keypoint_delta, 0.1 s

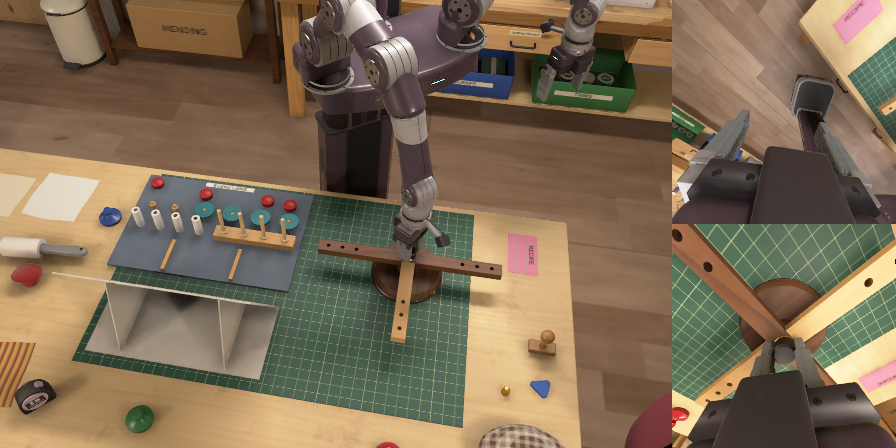R 170 1209 878, -1 100 1, 64 0 77, 31. L 551 998 1222, 0 100 0, -91 0 -42, 94. Base. Camera 1311, -1 78 62, 100 1 0

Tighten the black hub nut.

R501500500493500492506500509 L500500500501500501501500501 B500500500
